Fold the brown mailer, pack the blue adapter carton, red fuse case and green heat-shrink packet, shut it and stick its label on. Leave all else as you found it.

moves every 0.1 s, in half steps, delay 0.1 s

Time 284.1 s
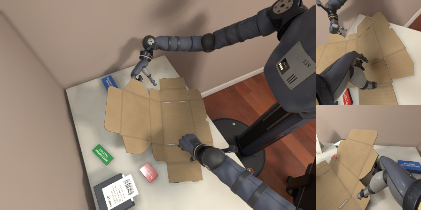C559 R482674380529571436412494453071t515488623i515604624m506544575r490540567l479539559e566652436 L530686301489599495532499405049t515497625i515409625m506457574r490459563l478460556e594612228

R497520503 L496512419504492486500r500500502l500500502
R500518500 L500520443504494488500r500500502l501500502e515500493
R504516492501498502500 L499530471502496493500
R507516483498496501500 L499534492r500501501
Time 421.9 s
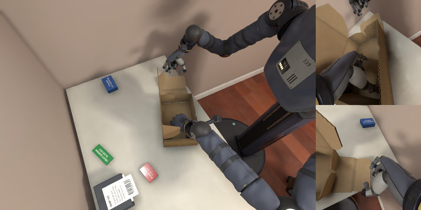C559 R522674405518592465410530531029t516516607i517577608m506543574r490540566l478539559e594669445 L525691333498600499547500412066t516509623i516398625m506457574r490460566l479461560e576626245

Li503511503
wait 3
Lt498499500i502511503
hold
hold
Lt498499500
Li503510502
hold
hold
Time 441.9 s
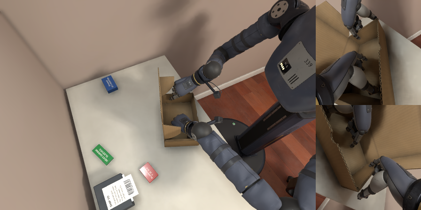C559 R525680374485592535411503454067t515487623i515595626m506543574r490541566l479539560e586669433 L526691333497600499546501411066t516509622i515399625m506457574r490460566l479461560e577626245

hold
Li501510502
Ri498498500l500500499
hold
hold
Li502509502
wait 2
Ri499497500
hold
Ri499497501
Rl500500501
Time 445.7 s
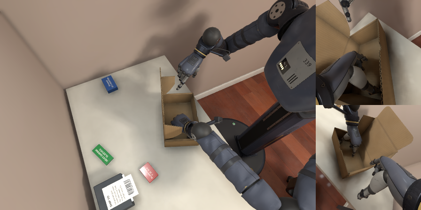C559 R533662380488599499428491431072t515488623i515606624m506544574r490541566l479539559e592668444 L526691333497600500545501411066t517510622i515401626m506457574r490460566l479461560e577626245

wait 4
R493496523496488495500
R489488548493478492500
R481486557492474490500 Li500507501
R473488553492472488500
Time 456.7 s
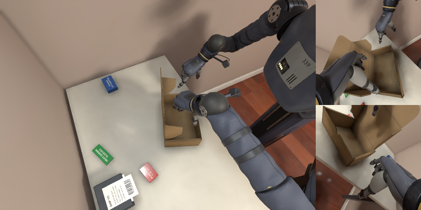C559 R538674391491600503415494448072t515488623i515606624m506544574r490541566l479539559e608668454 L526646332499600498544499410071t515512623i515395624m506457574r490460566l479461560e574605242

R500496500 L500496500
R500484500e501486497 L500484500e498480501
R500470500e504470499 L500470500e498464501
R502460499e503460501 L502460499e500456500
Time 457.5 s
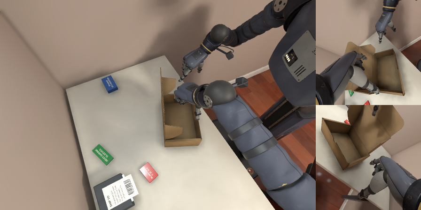C559 R538660391491600503415493448072t515488623i515606624m506544574r490541566l479539559e607656454 L526632332499600498544499410071t515512623i515395624m506457574r490460566l479461560e574591241

R500458500e500458500 L501458502e498458501
R500460500e503458501 L501460502e498458501
R500458500e503458501 L502458499e500458500
R500458500e500458500 L500456500e500456500
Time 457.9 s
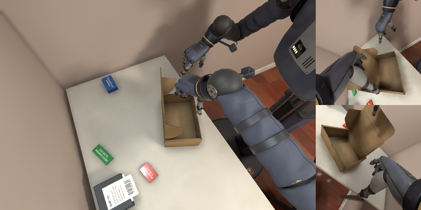C559 R538651391491600503415494448072t515488623i515606624m506544574r490541566l479539559e607646454 L526622332499600498544499410071t515512623i515395624m506457574r490460566l479461560e574581242

R500458500e500458500 L500460500e500458500
R502458499e501458502 L500460500e500458500
R500460500e503458501 L500458500e500458500
R500466500e507460502 L500464500e500462500
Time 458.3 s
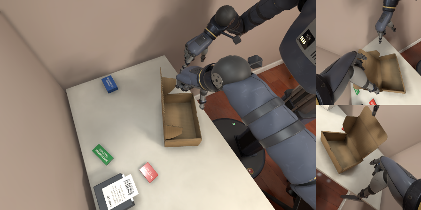C559 R538641391491600503415494448072t515488623i515606624m506544574r490541566l479539559e607637454 L526613332499600498544499410071t515512623i515395624m506457574r490460566l479461560e574572242

R500478500e511468501 L500478500e500472500
Re507486502
hold
hold
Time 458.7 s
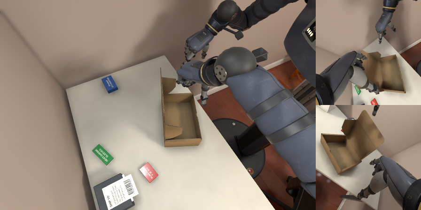C559 R538639391491600503415494448072t515488623i515606624m506544574r490541566l479539559e609633454 L526610332499600498544499410071t515512623i515395624m506457574r490460566l479461560e574569242

hold
hold
hold
B505500498
B517500495
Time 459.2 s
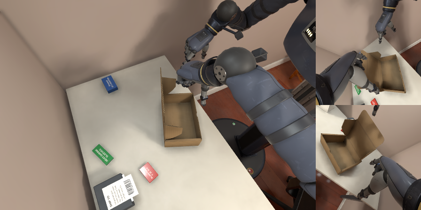C559 R538639391491600503415493448072t515488623i515606624m506544574r490541566l479539559e608633454 L526610332499600498544499410071t515512623i515395624m506457574r490460566l479461560e573568242

B532500492
B544500489
B553499486
B557499484
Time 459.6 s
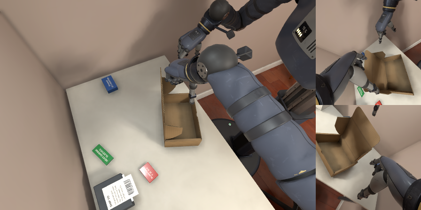C559 R524638393490600503413493450072t515488623i515606624m506544574r490541566l479539559e593633454 L510610334498600498542499409071t515512623i515395624m506457574r490460566l479461560e552568243

B556499486
B551499488
B542500490
B530500493
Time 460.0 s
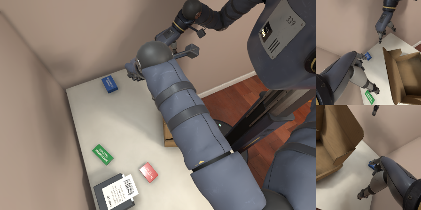C559 R503639396491600503411494454072t515488623i515606624m506544574r490541566l479539559e578633455 L487610339499600498538499408071t515512623i515395624m506457574r490460566l479461560e530568245

B515500495
hold
hold
hold
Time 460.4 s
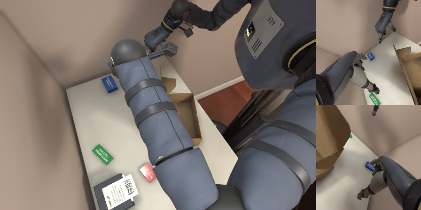C559 R496639398491600503411494455072t515488623i515606624m506544574r490541566l479539559e572633455 L479610341499600498537499407071t515512623i515395624m506457574r490460566l479461560e520568246

hold
hold
hold
hold
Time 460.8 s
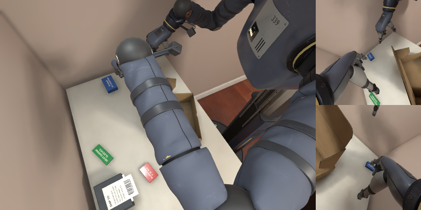C559 R496639398491600503411494455072t515488623i515606624m506544574r490541566l479539559e572633455 L479610340499600498537499407071t515512623i515395624m506457574r490460566l479461560e520568246

hold
hold
hold
hold
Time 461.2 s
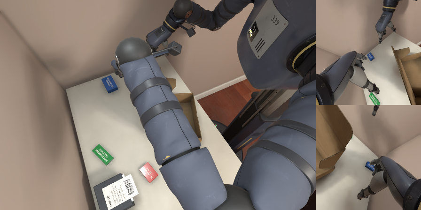C559 R497639398491600503411493455072t515488623i515606624m506544574r490541566l479539559e572633455 L480610340499600498537499407071t515512623i515395624m506457574r490460566l479461560e520568246

hold
hold
hold
hold
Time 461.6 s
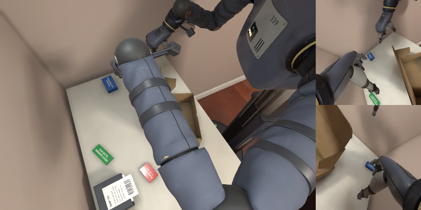C559 R497639398491600503411494455072t515488623i515606624m506544574r490541566l479539559e572633455 L479610340499600498537499407071t515512623i515395624m506457574r490460566l479461560e520568246

hold
hold
hold
hold
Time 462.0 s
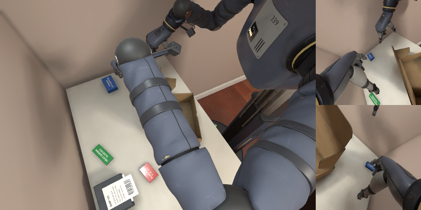C559 R497639398491600503411494455072t515488623i515606624m506544574r490541566l479539559e572633455 L480610340499600498537499407071t515512623i515395624m506457574r490460566l479461560e520568246

hold
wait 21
R465520501499500498500t500509501i500496501
R428538505499498498500
R413546506499498496500t500507501i500495501
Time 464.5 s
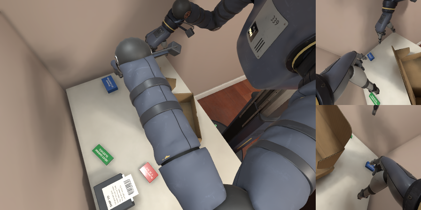C559 R492642398492600503411494455066t515493624i515603625m506544574r490541566l479539559e568633454 L480610340499600498537499407071t515512623i515395624m506457574r490460566l479461560e520568246

R413546506499498496500t500504501i500494501
R415546505497498499500t500501500
R415544505497498499500
R417544504
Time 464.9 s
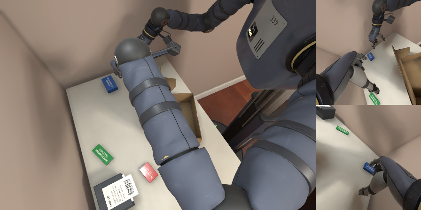C559 R473652399495600502412496454057t515498624i515597626m506544574r490541566l479539559e558632449 L479610340499600498537499407071t515512623i515395624m506457574r490460566l479461560e520568246

R415544505499498498500
R413546506499498498500
R415546505497498499500
R415546505497500499500
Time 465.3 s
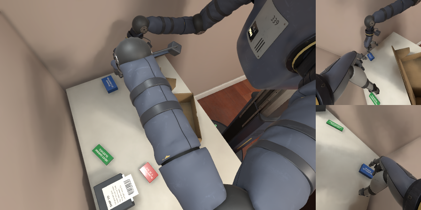C559 R454662400497600501412498452058t515497624i515596626m506544574r490541566l479539559e546630443 L479610340499600498537499407071t515512623i515395624m506457574r490460566l479461560e520568246

R415544505499500498500
R415544505499498498500
R422540505
R453524503
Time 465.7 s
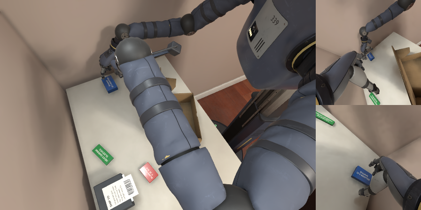C559 R436671401500600500413500451058t515497624i515596626m506544574r490541566l479539559e531623433 L480610340499600498537499407071t515512623i515395624m506457574r490460566l479461560e520568246

R484508501
hold
hold
R503500501500500500500
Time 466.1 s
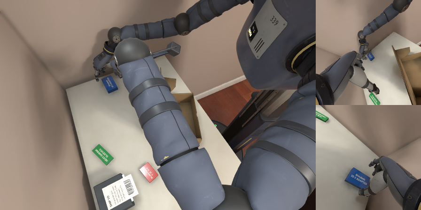C559 R432673401499600500413499451058t515497624i515596626m506544574r490541566l479539559e529622432 L480610340499600498537499407071t515512623i515395624m506457574r490460566l479461560e520568246

hold
hold
hold
hold
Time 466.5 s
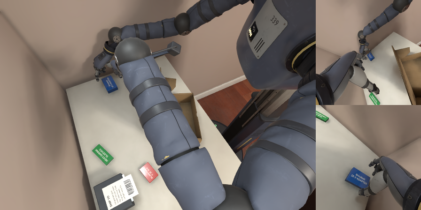C559 R432674401499600500413499451058t515497624i515596626m506544574r490541566l479539559e529622432 L479610340499600498537499407071t515512623i515395624m506457574r490460566l479461560e520568246

hold
hold
hold
hold
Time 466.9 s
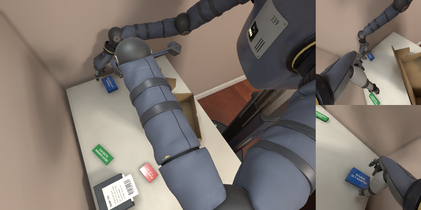C559 R432674402499600500413499451058t515497624i515596626m506544574r490541566l479539559e529622432 L480610340499600498537499407071t515512623i515395624m506457574r490460566l479461560e520568246

hold
hold
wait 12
R500518500
R500538500
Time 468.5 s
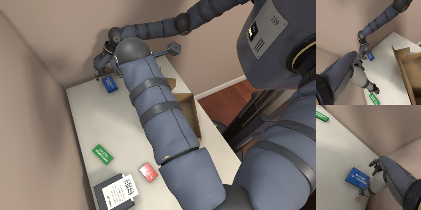C559 R432675402499600500413499451058t515497624i515596626m506544574r490541566l479539559e529622432 L480610340499600498537499407071t515512623i515395624m506457574r490460566l479461560e520568246

R500546500
R500544500
R501538497
R502530499
